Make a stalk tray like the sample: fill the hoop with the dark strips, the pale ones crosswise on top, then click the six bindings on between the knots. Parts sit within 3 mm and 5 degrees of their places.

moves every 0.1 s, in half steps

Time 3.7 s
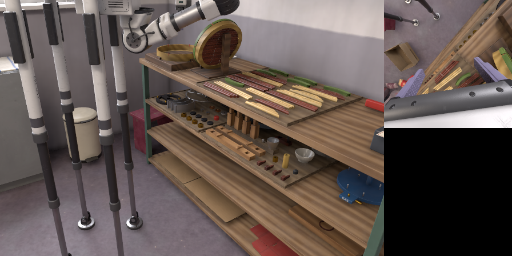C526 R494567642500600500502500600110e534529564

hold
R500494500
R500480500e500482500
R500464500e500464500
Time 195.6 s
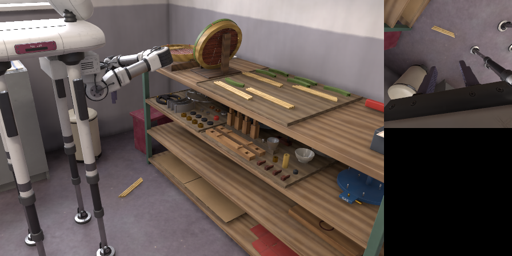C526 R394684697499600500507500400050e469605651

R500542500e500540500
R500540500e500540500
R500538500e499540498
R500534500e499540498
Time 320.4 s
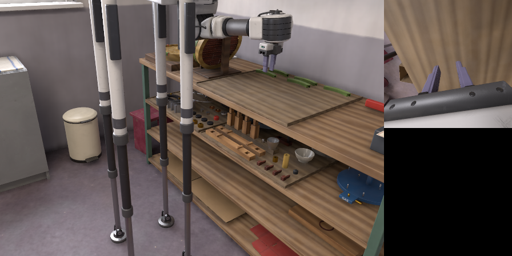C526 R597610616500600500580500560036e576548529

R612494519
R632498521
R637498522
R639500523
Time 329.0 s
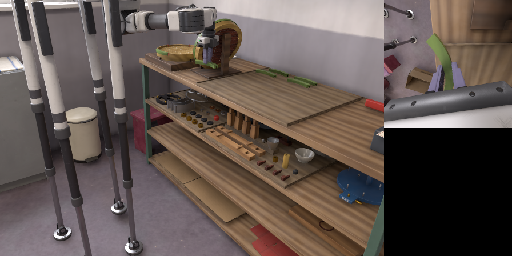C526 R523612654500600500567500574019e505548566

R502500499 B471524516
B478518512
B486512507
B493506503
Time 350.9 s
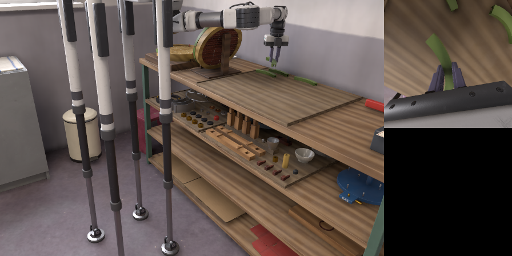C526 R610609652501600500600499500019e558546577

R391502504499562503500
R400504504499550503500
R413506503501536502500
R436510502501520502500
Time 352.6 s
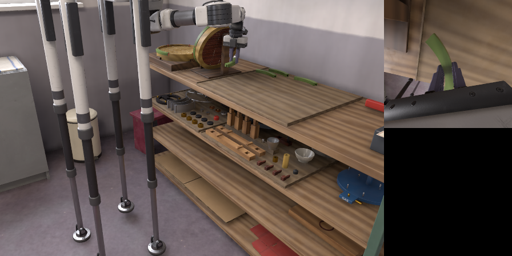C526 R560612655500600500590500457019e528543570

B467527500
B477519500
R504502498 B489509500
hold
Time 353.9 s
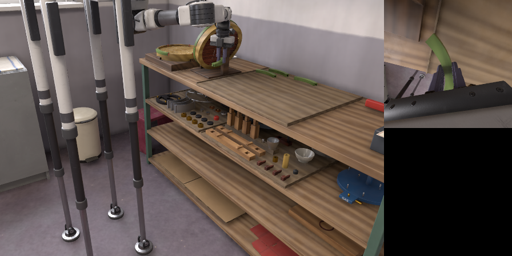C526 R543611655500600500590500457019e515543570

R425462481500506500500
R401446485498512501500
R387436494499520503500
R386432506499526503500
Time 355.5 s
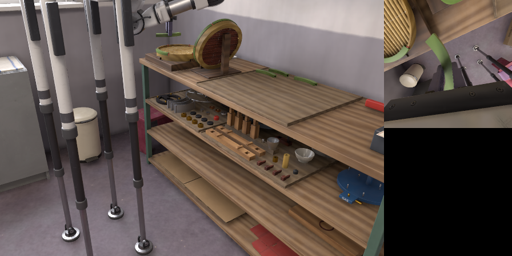C526 R476588701500600499537499407019e527529628

R510570619503534501500
R524574616502532499500
R539574611502528499500
R548572606502524499500
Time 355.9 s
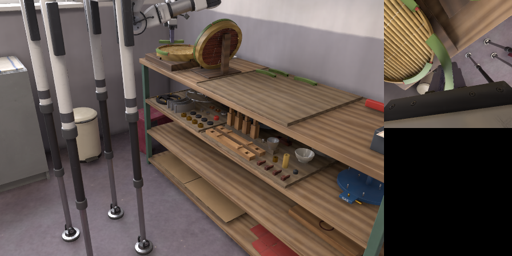C526 R479602724500600499516499401019e525534648

R554564588502516499500
R552554569502508499500
R542542543
R526534522
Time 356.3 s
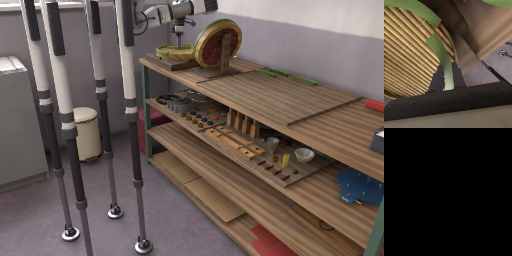C526 R489613738499600499508499400019e523541657

R512520508
R505508502502500499500
hold
hold
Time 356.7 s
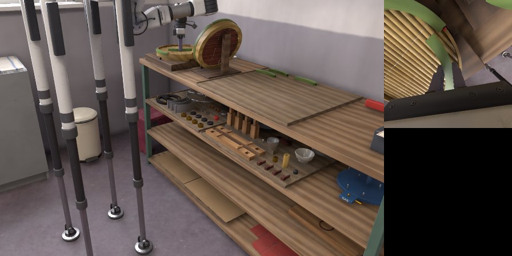C526 R490616739500600500508500400019e523543657

hold
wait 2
R503500501
hold
hold
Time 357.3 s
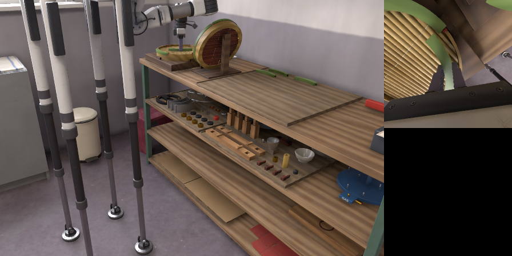C526 R490616739500600500508500400019e523543657

hold
R502502478
R503504460
R505506459
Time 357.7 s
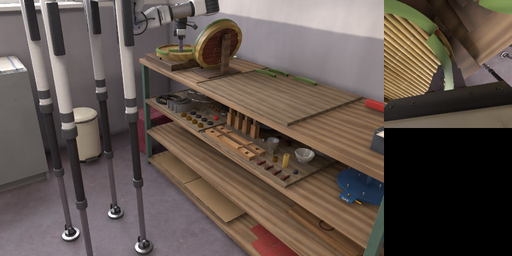C526 R491616734500600500508500400019e525542654

R503508475
R503514490
R499516498
hold
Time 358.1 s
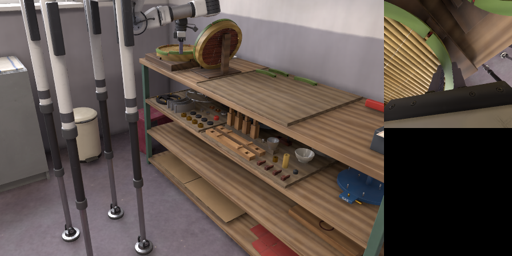C526 R491619732500600500508500400019e526543651

R499504503
R500504504
hold
R500506504
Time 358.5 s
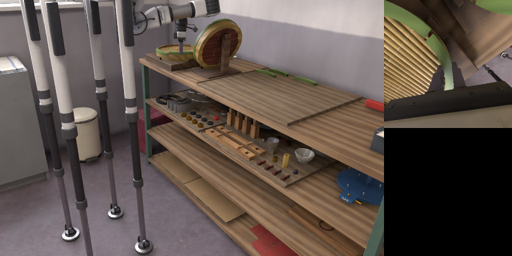C526 R491619733500600500508500400019e526544652

hold
R500504500
R499508498
hold
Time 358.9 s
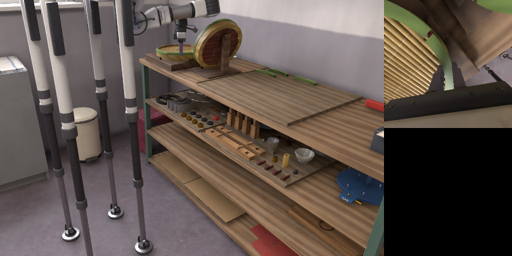C526 R491621733500600500508500400019e526544652

hold
hold
R500506500500502500500
R500510500
R500514500
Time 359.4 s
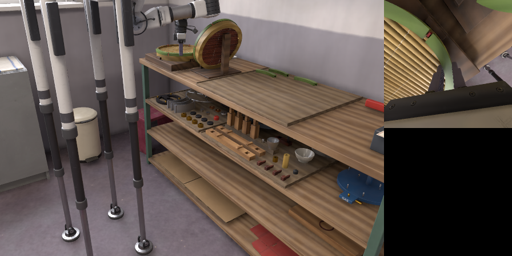C526 R491621733500600500507500400019e526545652

R500516500
R500520500
R500522500
hold
hold
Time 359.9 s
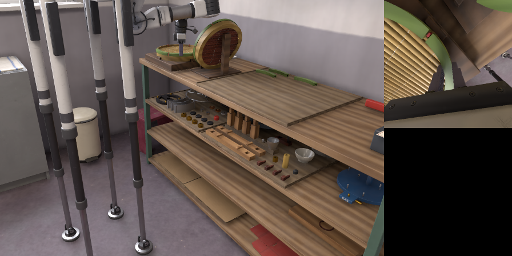C526 R491622733500600501507500400019e526545652

R500514500
R500508500
R500506500
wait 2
R500504500500500500513
R500502500500502500500
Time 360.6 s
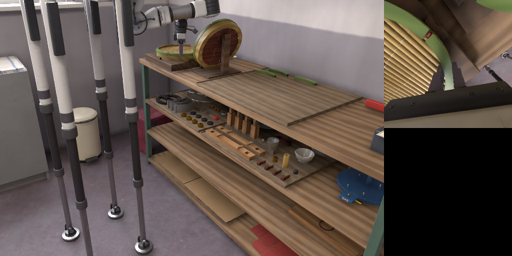C526 R491622733500600500507500400019e526545652

R500500500
hold
hold
hold
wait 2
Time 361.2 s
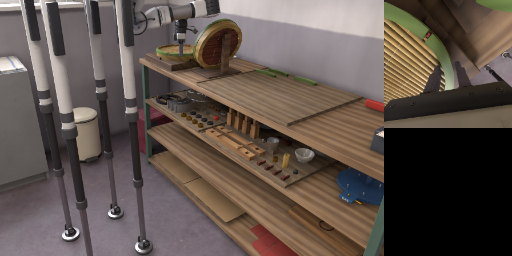C526 R491622733500600500506500400032e526544652

R500488500
R500474500
R500460500
R498454494500500500504
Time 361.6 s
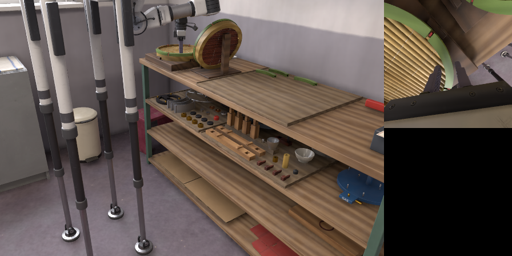C526 R491616733500600500506500400032e525542652

R486456467e506480472
R474462433498502501500
R470462400498504501500
R475456382500508500500
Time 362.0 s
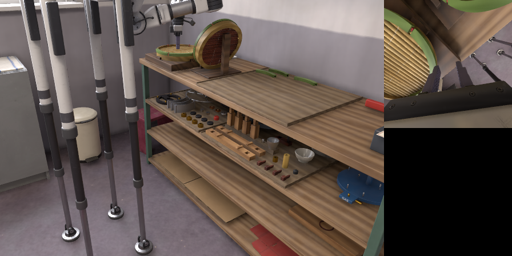C526 R486607718500600500505500400036e527537642

R488454371500510500500
R500454368498514501500
R513454369496514502500
R526456373498514501500e481486350
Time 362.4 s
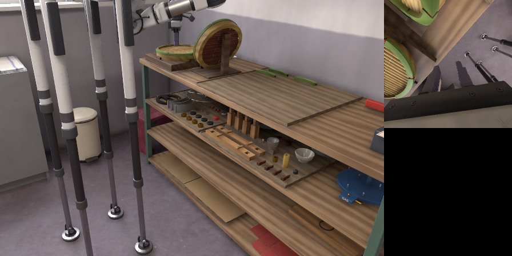C526 R487598692500600500496500400036e527529616

R542458377498514501500e471500341
R557462381498516501500e459510342
R576470391498516501500
R589480401498514501500
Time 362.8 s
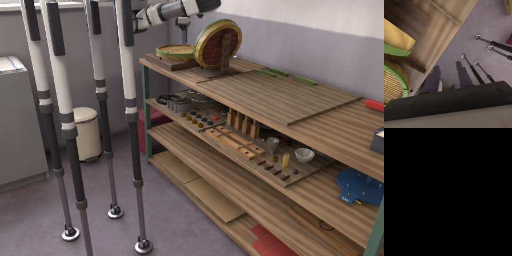C526 R499591669500600500485500401036e520531585

R606494415498514501500
R619506432500514500500
R628518454500514500500
R633528471500514500500
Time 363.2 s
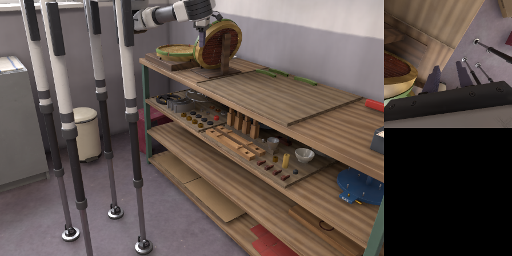C526 R522592656500600500476500403036e511536568

R634538490500516500500
R634544505499516498500e530530531
R633546523499514498500e542532550
R629548536499514498500e549534566
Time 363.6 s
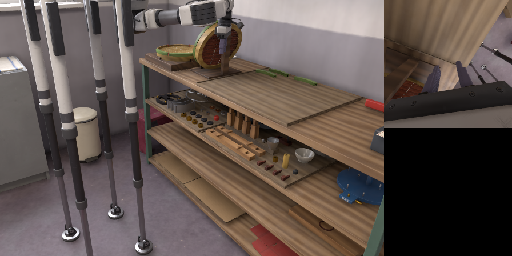C526 R549601658499600500466500406036e516542573

R624548549499514498500
R615546559499512498500
R600538565501508497500
R582532562
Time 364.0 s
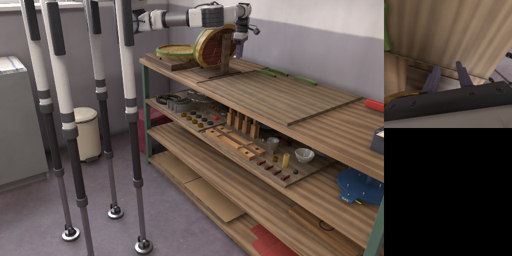C526 R570609669499600500459499409036e526548589

R555522551
R534514536
R518508518
hold
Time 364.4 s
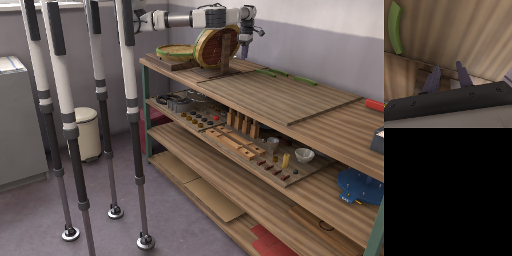C526 R576612675499600500459500409036e529550599

hold
hold
B502497500
B505490500
B510480500
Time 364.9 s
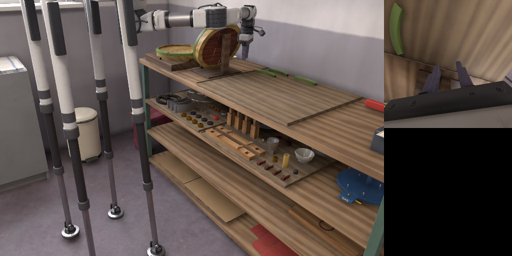C526 R577611675500600500459500409036e530550599

B514472500
R502502499 B516467500
B516468500
B513473500
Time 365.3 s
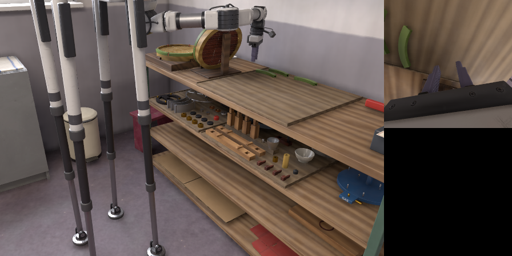C526 R590612669500600500459500409036e542550593

B508483500
hold
hold
hold
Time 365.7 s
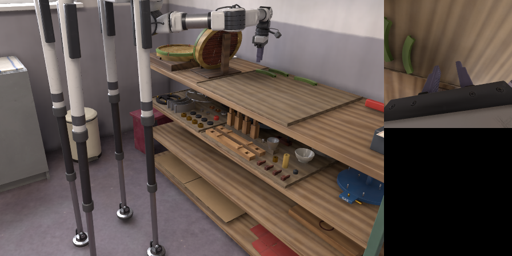C526 R594612666500600500459500409036e547550590

hold
hold
hold
hold
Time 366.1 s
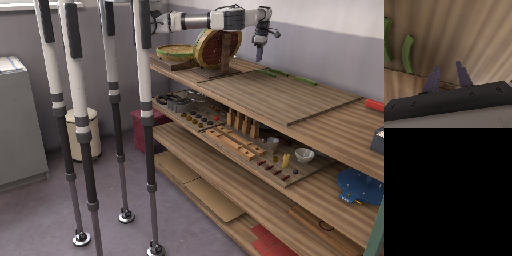C526 R594612667500600500459500409036e547550591

R507492512
R518486527500504500500
R534486555500514500500
R547494578500528500500
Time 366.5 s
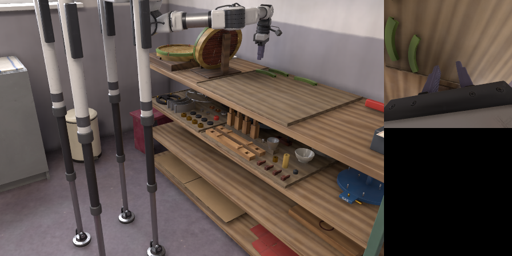C526 R597610672500600500456500410036e548549597

R556502594499538498500
R560510599499544498500
R556530594501544497500
R550550579502542499500
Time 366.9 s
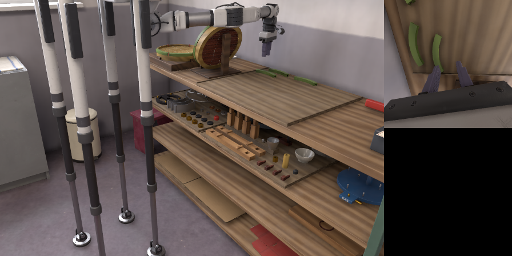C526 R609612691499600500432500426036e549552624

R535564553501532497500
R518566529499520498500
R509554511
R504538505
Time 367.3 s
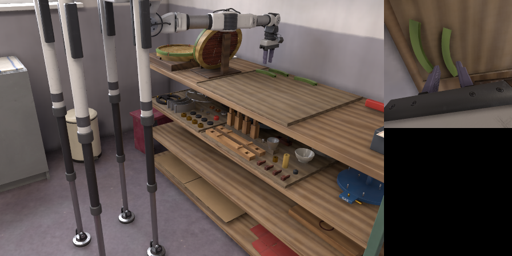C526 R613624698500600500422499438036e546559639

R502520499
hold
hold
hold
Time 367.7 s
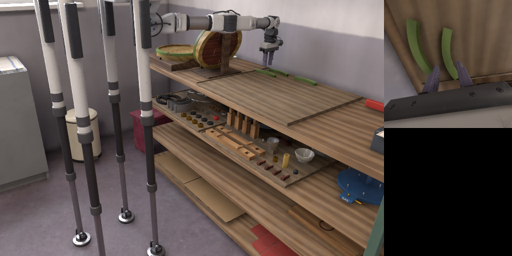C526 R613627698500600500422500438036e546560639

R505514496502502499500
R510530492502504499500
R508542492
R504544498
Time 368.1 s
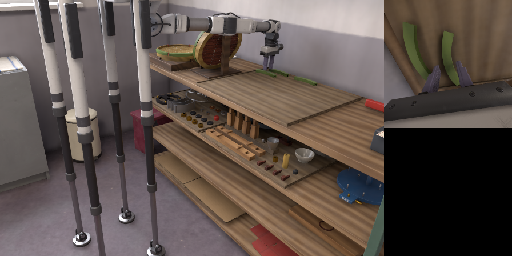C526 R615633697500600501421501439036e546563639

R500536500
R500528500
R500514500
hold
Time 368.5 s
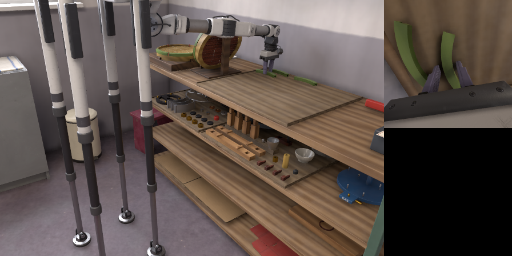C526 R615638697500600500421501439036e545566641

R500500500
R500500500500500500474
hold
hold
hold
